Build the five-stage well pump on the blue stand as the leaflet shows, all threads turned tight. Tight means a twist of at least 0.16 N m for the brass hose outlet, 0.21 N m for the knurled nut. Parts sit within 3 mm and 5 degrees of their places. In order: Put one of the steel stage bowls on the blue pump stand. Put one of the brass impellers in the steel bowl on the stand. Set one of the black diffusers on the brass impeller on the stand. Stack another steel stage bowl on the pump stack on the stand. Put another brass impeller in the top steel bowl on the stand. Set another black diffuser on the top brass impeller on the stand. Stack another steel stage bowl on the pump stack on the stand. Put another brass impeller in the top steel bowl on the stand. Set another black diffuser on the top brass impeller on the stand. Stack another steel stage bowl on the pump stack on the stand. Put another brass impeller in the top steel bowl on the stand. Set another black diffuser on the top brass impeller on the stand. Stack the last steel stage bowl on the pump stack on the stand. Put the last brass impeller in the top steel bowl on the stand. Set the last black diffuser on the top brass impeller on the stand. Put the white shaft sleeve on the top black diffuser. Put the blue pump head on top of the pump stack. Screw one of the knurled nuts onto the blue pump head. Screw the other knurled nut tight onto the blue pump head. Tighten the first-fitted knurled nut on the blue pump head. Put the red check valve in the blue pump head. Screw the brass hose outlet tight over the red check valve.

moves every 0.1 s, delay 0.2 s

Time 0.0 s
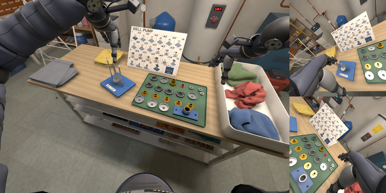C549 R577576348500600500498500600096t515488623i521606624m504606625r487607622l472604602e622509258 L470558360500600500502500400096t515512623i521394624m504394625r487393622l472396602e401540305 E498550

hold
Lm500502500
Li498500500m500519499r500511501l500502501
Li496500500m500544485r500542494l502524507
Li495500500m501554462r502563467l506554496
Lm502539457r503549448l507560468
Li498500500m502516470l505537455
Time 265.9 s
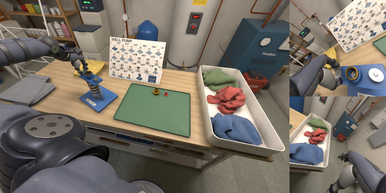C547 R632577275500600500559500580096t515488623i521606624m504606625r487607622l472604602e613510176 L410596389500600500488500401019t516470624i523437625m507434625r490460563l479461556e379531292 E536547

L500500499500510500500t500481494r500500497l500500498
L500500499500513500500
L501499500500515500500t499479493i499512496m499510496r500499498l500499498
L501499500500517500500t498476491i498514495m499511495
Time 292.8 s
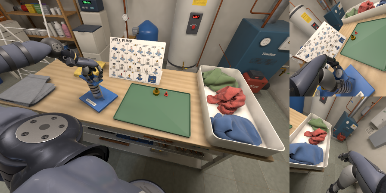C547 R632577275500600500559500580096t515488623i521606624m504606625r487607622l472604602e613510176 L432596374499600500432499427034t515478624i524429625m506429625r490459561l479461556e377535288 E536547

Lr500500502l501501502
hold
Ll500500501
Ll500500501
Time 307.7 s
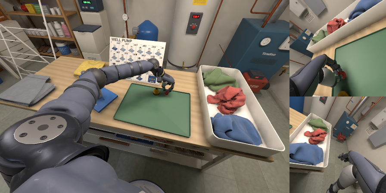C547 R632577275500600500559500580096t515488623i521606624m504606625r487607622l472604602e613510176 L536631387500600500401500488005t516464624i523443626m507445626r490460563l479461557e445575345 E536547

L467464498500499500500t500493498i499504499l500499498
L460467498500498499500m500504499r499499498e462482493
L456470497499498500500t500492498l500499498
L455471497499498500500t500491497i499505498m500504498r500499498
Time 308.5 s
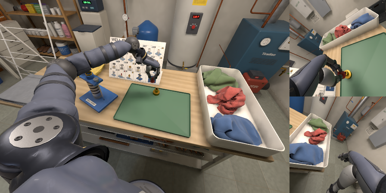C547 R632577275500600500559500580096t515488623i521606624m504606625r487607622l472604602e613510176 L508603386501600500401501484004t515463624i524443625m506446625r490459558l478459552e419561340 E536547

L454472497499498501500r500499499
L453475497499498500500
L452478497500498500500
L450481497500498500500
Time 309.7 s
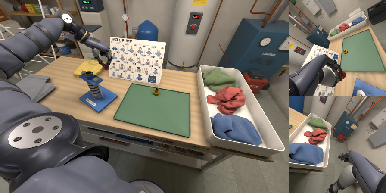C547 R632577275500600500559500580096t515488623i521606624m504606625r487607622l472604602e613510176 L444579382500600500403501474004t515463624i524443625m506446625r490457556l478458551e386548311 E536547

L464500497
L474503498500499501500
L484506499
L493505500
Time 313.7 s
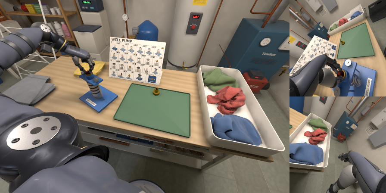C547 R632577275500600500559500580096t515488623i521606624m504606625r487607622l472604602e613510176 L421588382500600500404500471011t514467625i524440625m506442626r490457556l478458551e381546302 E536547

Li500486500m500487500r500501504l500501502
Lr500499503l500500502
Lr500500502l500500502
Lt501501500
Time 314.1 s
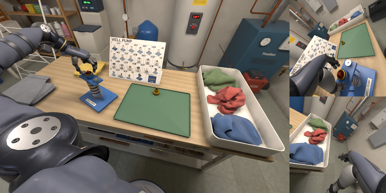C547 R632577275500600500559500580096t515488623i521606624m504606625r487607622l472604602e613510176 L421588382500600500404500471054t514488625i524419626m506419626r490459563l479461556e381546302 E536547

Lr500500502l500500502
Lr500500502
L500499500r500501501
L500496500l501500501
L501487500500499500500
L505479500500497500500
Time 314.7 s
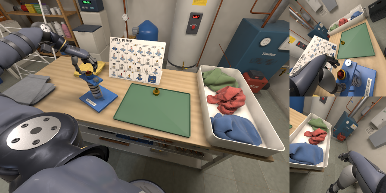C547 R632577275500600500559500580096t515488623i521606624m504606625r487607622l472604602e613510176 L421588382500600500404500471058t515490625i524417626m506417626r490460566l478461559e381546302 E536547

L517484501500492500500
L528495502500487500500
L535503503500483500500
L538505504501481500500
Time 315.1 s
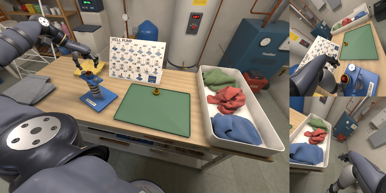C547 R632577275500600500559500580096t515488623i521606624m504606625r487607622l472604602e613510176 L426582382500600500407500463058t515490625i524417626m506417626r490460566l479461560e381546302 E536547

L539507504501481500500
L539508503500481500500
L539509503500481499500
L539511504500481499500
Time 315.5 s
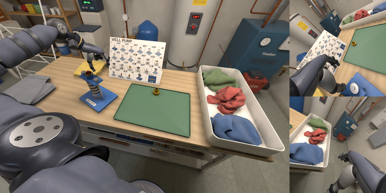C547 R632577275500600500559500580096t515488623i521606624m504606625r487607622l472604602e613510176 L442585384499600500421500439058t515490625i524417626m506417626r490460566l479461560e381545303 E536547

L539514504500480500500
L538517504500480500500
L538519504501481500500
L539522504501481500500
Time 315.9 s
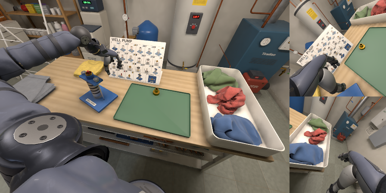C547 R632577275500600500559500580096t515488623i521606624m504606625r487607622l472604602e613510176 L458590385500600500441499419058t515490625i524417626m506417626r490460566l479461560e385546310 E536547

L539525503500480500500
L539527504500480500500
L538529504500481500500
L538531504501481500500
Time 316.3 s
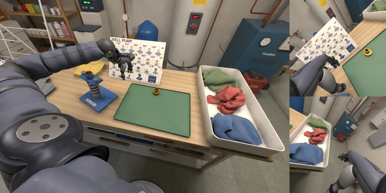C547 R632577275500600500559500580096t515488623i521606624m504606625r487607622l472604602e613510176 L473598386500600500463500407058t515490625i524417626m506417626r490460566l479461560e394553322 E536547

L539532503501480500500e542524528
L539533503500480500500e546522526
L538531504500481500500e549524522
L537531503500482500500
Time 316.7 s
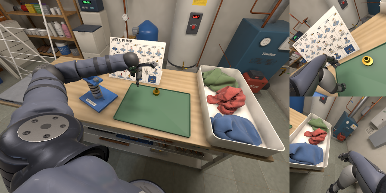C547 R632577275500600500559500580096t515488623i521606624m504606625r487607622l472604602e613510176 L492613388500600500495500400058t515490625i524417626m506417626r490460566l479461560e411564335 E536547

L533528503501484500500
L527523502501487500500
L520517502500490500500
L515513501500492500500
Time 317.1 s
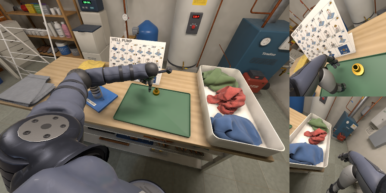C547 R632577275500600500559500580096t515488623i521606624m504606625r487607622l472604602e613510176 L506626389500600500520500402058t515490625i524417626m506417626r490460566l479461560e431574342 E536547

L508507500
hold
hold
L499499500500500500500
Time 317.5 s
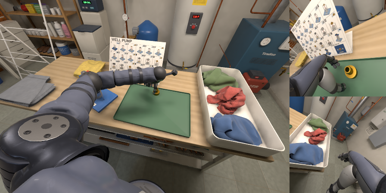C547 R632577275500600500559500580096t515488623i521606624m504606625r487607622l472604602e613510176 L512630390500600500529500404058t515490625i524417626m506417626r490460566l479461560e441578344 E536547

hold
hold
hold
L510500503
L519500506
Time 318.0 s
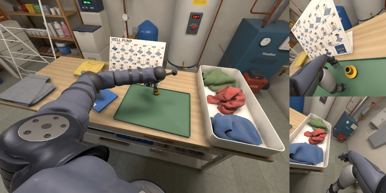C547 R632577275500600500559500580096t515488623i521606624m504606625r487607622l472604602e613510176 L512630390500600500529500404058t515490625i524417626m506417626r490460566l479461560e441578344 E536547

L520503506
L514507505
L507510503
L501512501
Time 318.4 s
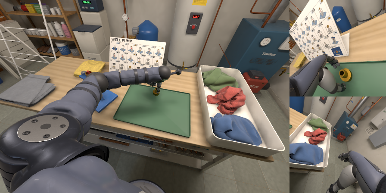C547 R632577275500600500559500580096t515488623i521606624m504606625r487607622l472604602e613510176 L518631392500600500529500404058t515490625i524417626m506417626r490460566l479461560e447579344 E536547

L500512500
L500513500
L500513500
L500512499e500501499
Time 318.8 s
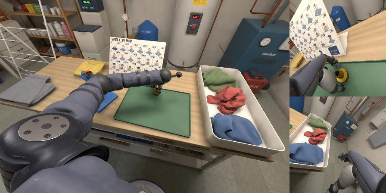C547 R632577275500600500559500580096t515488623i521606624m504606625r487607622l472604602e613510176 L520636392500600500529500404058t515490625i524417626m506417626r490460566l479461560e450581344 E536547

L500507500
hold
hold
hold
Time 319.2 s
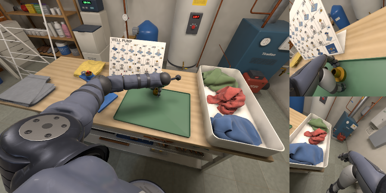C547 R632577275500600500559500580096t515488623i521606624m504606625r487607622l472604602e613510176 L520641392500600500529500404058t515490625i524417626m506417626r490460566l479461560e450583343 E536547

Lt500495500i500505500m500506500
hold
Li500505500m500506500
Lt500496500i500505500m500506500
Lt500496500i500505500m500506500
Lt500496500i500506500m500501500
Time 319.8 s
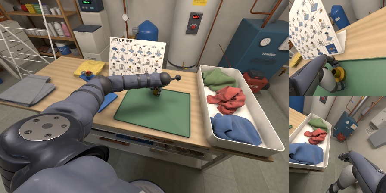C547 R632577275500600500559500580096t515488623i521606624m504606625r487607622l472604602e613510176 L520641392500600500529500404048t515486625i524422626m506423626r490460566l479461560e450583343 E536547

Lt500499500i500501500m500502499
L500500499t500492499i499503499m500505498r500500499l500500499
Lt501485497i499506498m500509497r500500497l500500497
Lt501482496i499509498m500510497
L500493500r500500497l501500497
L500482500t501482497i499509499m499510498r500500497
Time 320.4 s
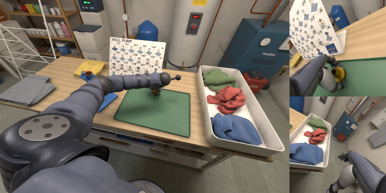C547 R632577275500600500559500580096t515488623i521606624m504606625r487607622l472604602e613510176 L520641392500600500529500404042t515483625i524426625m506426625r490460565l479461558e450583343 E536547

L497471500l501499498
L493463499r500500497l500500498
L485460498500499500500
L475460497500498500500r499499497l500500498
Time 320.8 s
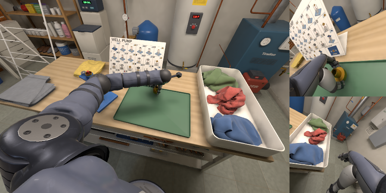C547 R632577275500600500559500580096t515488623i521606624m504606625r487607622l472604602e613510176 L519634392500600500529500404041t515482624i524426625m506427626r491460561l479461555e449580344 E536547

L467463496500497500500e469481500
L462464496500497500500
L459466495500496500500r500499499l500499499
L458466494499496500500
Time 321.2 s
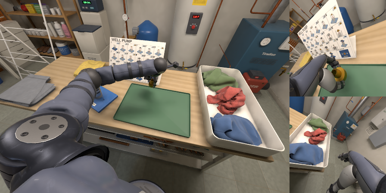C547 R632577275500600500559500580096t515488623i521606624m504606625r487607622l472604602e613510176 L509618391500600501532500405040t515482625i524427625m506427626r490460558l479460553e439574345 E536547

L459466494499496500500
L459466495500496500500r500499499l500499499
L459467495500496500500
L457468495499496500500
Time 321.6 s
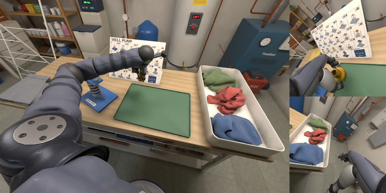C547 R632577275500600500559500580096t515488623i521606624m504606625r487607622l472604602e613510176 L492604389500600500537500407040t515482625i524427625m506427626r490459557l478459552e424567342 E536547

L456470495499496500500
L454474494500496501500
L452478494500496501500
L450483494500495500500
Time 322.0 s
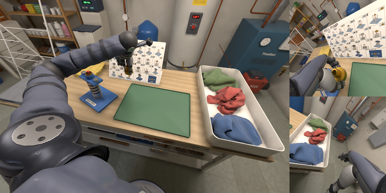C547 R632577275500600500559500580096t515488623i521606624m504606625r487607622l472604602e613510176 L476592387501600500542500409040t515482625i524427625m506427626r490458556l478458551e410560335 E536547

L449487494500495500500
L448492493500495500500
L449495493499495500500
L450497493499496500500e474485463
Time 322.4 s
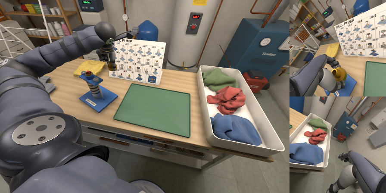C547 R632577275500600500559500580096t515488623i521606624m504606625r487607622l472604602e613510176 L452583385500600501549500413040t515482625i524427625m506427626r490458556l478458551e395552323 E536547

L454497494500496500500e479490466
L460498495500496500500e484492471
L470500496500497501500e489492478
L480504498500498501500t500482496m501509497r499499499
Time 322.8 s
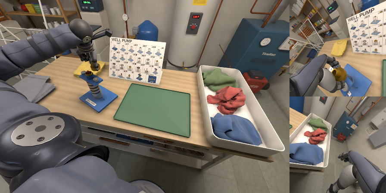C547 R632577275500600500559500580096t515488623i521606624m504606625r487607622l472604602e613510176 L431581382501600500554500416040t515482625i524427625m506427626r490458556l478458551e384546308 E536547

L489505499
hold
hold
hold
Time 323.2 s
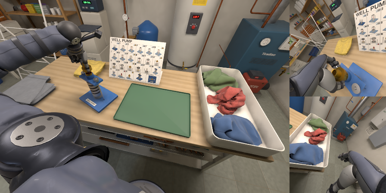C547 R632577275500600500559500580096t515488623i521606624m504606625r487607622l472604602e613510176 L421583381500600500557500418040t515482624i524427625m506427626r490457556l478458551e381543301 E536547

hold
L500500500
hold
L500499499
hold
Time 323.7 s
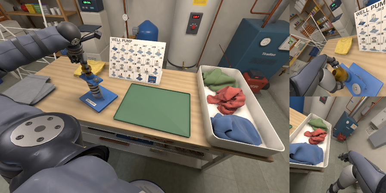C547 R632577275500600500559500580096t515488623i521606624m504606625r487607622l472604602e613510176 L421583381500600500557500418040t515482624i524427625m507427626r489457556l478458551e381543301 E536547

hold
L500499500
L500500500
L500503500
L499505500
L499505501501499499500
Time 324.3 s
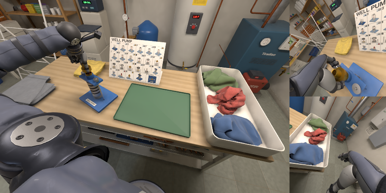C547 R632577275500600500559500580096t515488623i521606624m504606625r487607622l472604602e613510176 L421583381500600500557500418040t515482624i524427625m507427626r489457556l478458551e381543301 E536547

L499504501
L500504500t502482496
L500505500
L500505500
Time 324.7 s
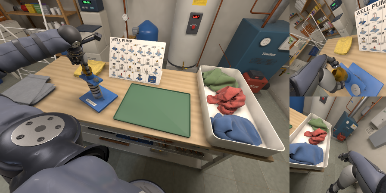C547 R632577275500600500559500580096t515488623i521606624m504606625r487607622l472604602e613510176 L421586382501600501557500418040t515482624i524427625m507427626r489457556l478458551e380543300 E536547

L500505499
L500505499
L500504499
hold
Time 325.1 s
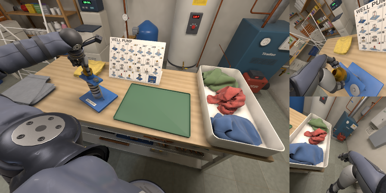C547 R632577275500600500559500580096t515488623i521606624m504606625r487607622l472604602e613510176 L421588382501600501558500418040t515482624i524427625m507427626r489457556l478458551e380543300 E536547

hold
L499502500
hold
L500501500t502480496i499510498m499510497
L500500499499503500500t502478496i499511498m499511497
L501499499500507500500
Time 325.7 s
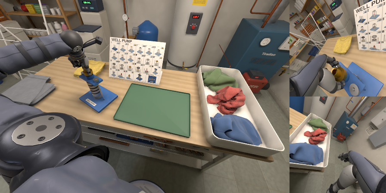C547 R632577275500600500559500580096t515488623i521606624m504606625r487607622l472604602e613510177 L421589382501600501557500418041t515482624i524426626m507427626r489457556l478458551e380543300 E536547

L501499498500517500500
L501499498500528500500i498512497
L501499499500536500500t500479495m500512496
L501499499500540500500e493500478
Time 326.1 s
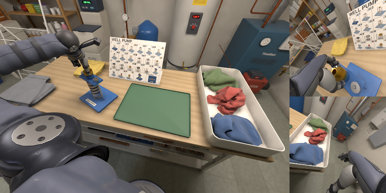C547 R632577275500600500559500580096t515488623i521606624m504606625r487607622l472604602e613510176 L421589381501600500542500409040t517481624i524426626m506427626r489457556l478458551e379542297 E536547

L501499498500542500500
L500499498501543499500
L500499499501542499500
L500499499501539499500
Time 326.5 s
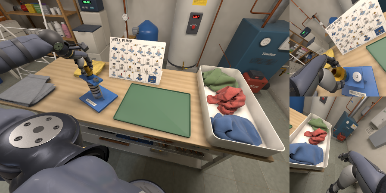C547 R632577275500600500559500580096t515488623i521606624m504606625r487607622l472604602e613510176 L421589381500600499484499401040t516481624i524425625m506426626r489457556l478458551e377541289 E536547

L501499499501525500500
hold
hold
hold
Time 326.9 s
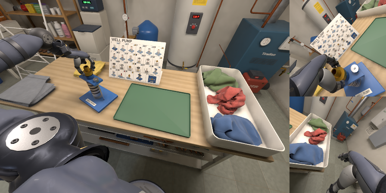C547 R632577275500600500559500580096t515488623i521606624m504606625r487607622l472604602e613510176 L421589381500600500443500418040t515481624i524426625m506427626r489457556l478458551e376544289 E536547

L498500506t500490498i500506499m500506498
L496500513t501500500i500500501m500501500
L496500517t499500500i500498500m500497500
L498501519t498500500i500495500m500494501
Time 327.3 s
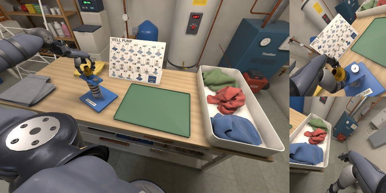C547 R632577275500600500559500580096t515488623i521606624m504606625r487607622l472604602e613510177 L421589383500600499443500418041t517484624i524427625m506429625r489457556l478458551e376544291 E536547

L502501518t499499500i500495500m500494501
L506501516t501500500i500494500m500492500r500501502l500501501
L508500513t501498500m500495500r500502506l500500503
L508500511t503495500m500497499r500501504l500501503
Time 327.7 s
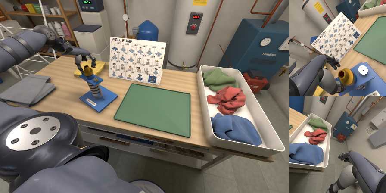C547 R632577275500600500559500580096t515488623i521606624m504606625r487607622l472604602e614510176 L420589389500600500443500418052t514491624i524423625m506423626r489457556l478458551e379545296 E536547

L510501509t504493500l501502505
L511501508t506492501r500501505l501501503
L513501506t507492501l500500503
L515500503t508494500r500500504l500500502
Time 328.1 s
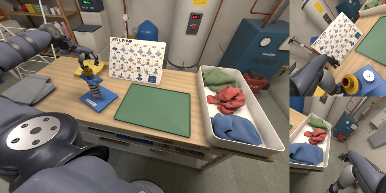C547 R632577275500600500559500580096t515488623i521606624m504606625r487607622l472604602e614510176 L423589394500600500443500418058t510492624i524419625m506418625r490459560l478460556e381546300 E536547

L515500499t508497500r500500502
L514500497t508500500l501500501
L512500494t507503501l501500501
L510500493t505505501
